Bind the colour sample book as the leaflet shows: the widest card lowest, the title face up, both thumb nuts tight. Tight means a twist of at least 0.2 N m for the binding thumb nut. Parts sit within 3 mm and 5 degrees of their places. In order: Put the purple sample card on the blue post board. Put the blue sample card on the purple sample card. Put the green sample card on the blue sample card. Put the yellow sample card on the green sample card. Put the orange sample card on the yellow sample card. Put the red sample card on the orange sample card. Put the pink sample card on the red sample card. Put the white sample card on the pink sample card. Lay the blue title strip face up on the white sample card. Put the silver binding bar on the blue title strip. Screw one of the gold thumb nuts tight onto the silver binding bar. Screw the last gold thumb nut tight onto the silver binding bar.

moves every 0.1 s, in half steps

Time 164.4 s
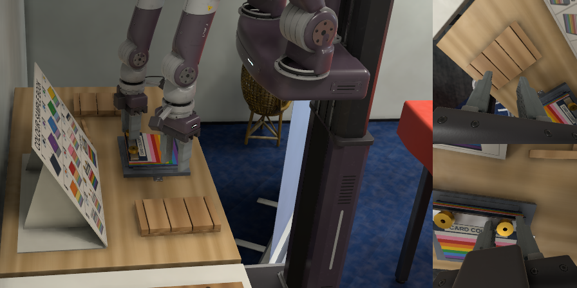C529 R464739680500600500441500580035e488618695 L495710598500600500422500562040e519589613

R501500502500398500500
R501498502500398500500
R501498502500396500500
R502498504500396500500
R503498503501406502478
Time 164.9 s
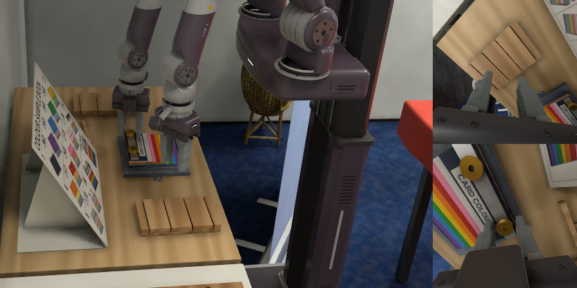C529 R463739680501600500400501496035e487618695 L495710598500600500422500562040e519589613

R503498501501438502500
R501498502500480500500
R501498502500536500500
R501498502500582500500
R501498502500602500500
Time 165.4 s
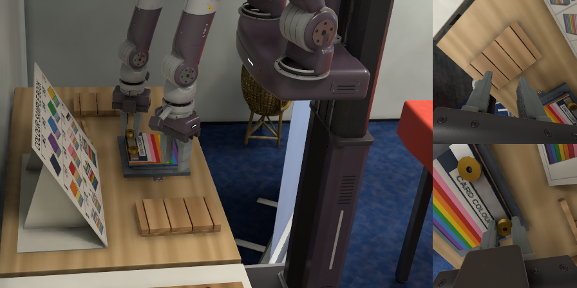C529 R464739680500600501402500518023e487618695 L495710598500600500422500562040e519589613

R501498502500604500500
R501498502500602500500
R501498502500604500500
R501498502500604500500
R501498502500604500500
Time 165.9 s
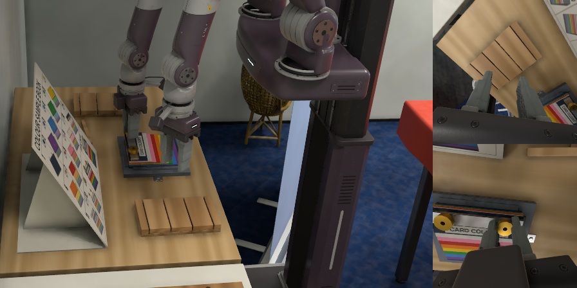C529 R464739680500600501461499592023e488618695 L495710598500600500422500562040e519589612

R501498502498604501500
R501498502498604501500
R499498503500604500500
R499498503498604501500
R500498504499604503500
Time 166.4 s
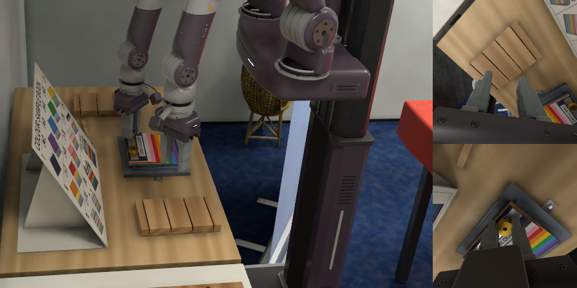C529 R464739680501600501556499583023e487618695 L495710598500600500422500562040e519589613

R500498504501602502500
R500498504501602502500
R500498504501604502500
R502498504501604502500
R502498504501604502500
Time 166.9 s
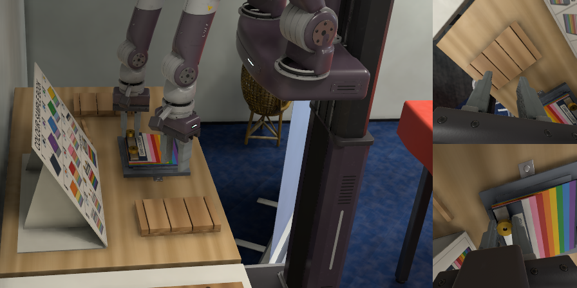C529 R463739679501600501600499499023e488618695 L495710598500600500422500562040e519589613

R502498505501604502500
R502498505501596502500
R502498505501560502500
R502498505500522500500
R502498505500506500500
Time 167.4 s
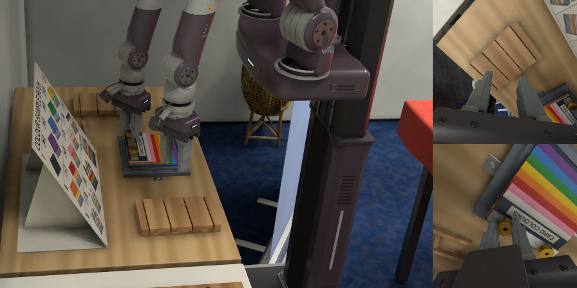C529 R463739680500600501585500447023e488618695 L495710598500600500422500562040e519589613

hold
hold
R502498504500502500517
hold
hold
R503500503
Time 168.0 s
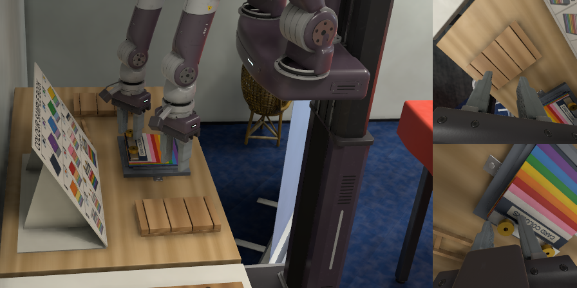C529 R463739680500600501584500446040e488618695 L495710598500600500422500562040e519589613

R503496503
R503480503
R502460505
R504440518
R508432534
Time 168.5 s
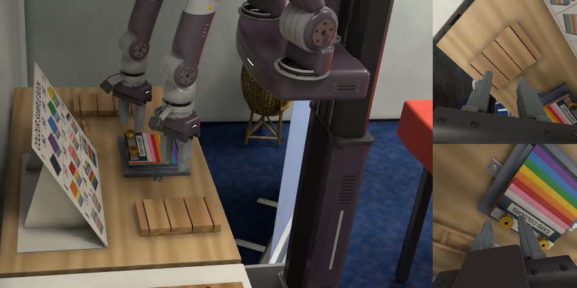C529 R464731681500600500584500446040e489611697 L495710598501600500422500562040e519589613

R512432552
R515438568
R516442576
R515446574
R513458560
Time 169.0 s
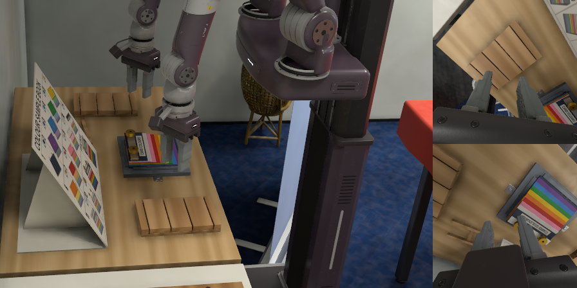C529 R467715698500600500584500446040e494593710 L495710598501600500422500562040e519589612

R511470545
R507484525
hold
hold
hold
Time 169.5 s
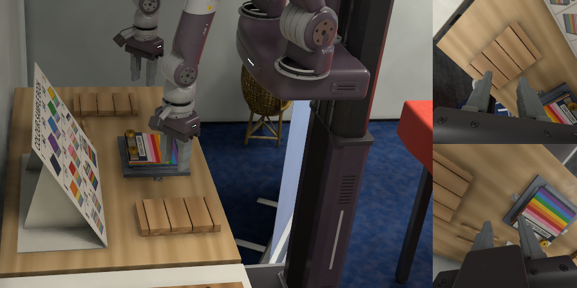C529 R469711704501600500584500446040e496590715 L495710598500600500422500562040e519589612

hold
hold
hold
hold
hold
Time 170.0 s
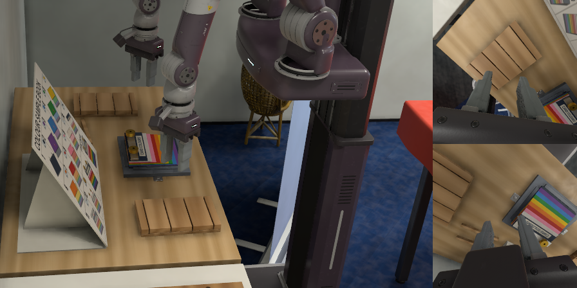C529 R469711704501600500584500446040e496590714 L495710598500600500422500562040e519589613

hold
hold
hold
hold
hold
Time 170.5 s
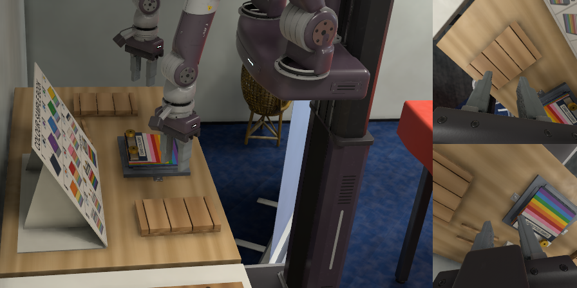C529 R469711704501600500584500446040e496590714 L495710598500600500422500562040e519589613

done
